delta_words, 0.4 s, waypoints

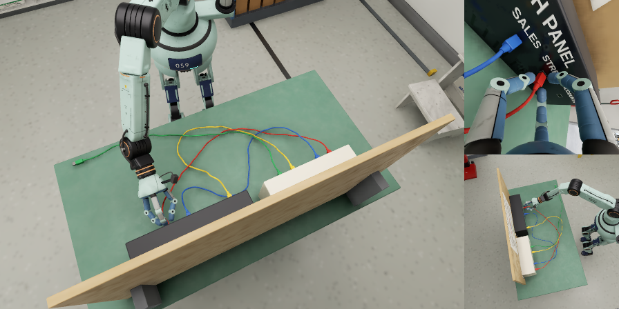R -175 933 196, 37 43 -82, -74 -41 -54, 25, tips 0 -21 147, 17 10 146, -18 10 147. Base. Camera 1018, 4 91 42, 100 -4 0

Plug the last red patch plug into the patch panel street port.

R left 3 away 5 tipaway 1 ccw 2 tipleft 3 open 1t500500500i500500500m500501500 B500500500
